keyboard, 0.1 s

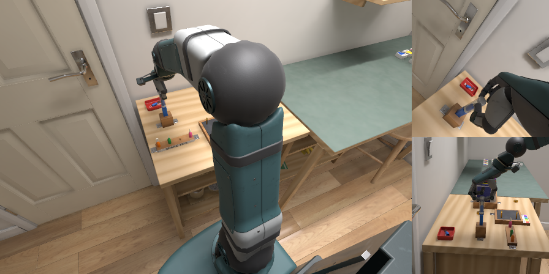R -163 460 608, 0 100 0, -43 0 90, 5, tips 18 32 107, 19 61 109, 7 45 70. Camera 1424, 0 75 66, 100 0 0

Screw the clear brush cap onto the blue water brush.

> z2 thumb 1 -1 0 index 0 3 0
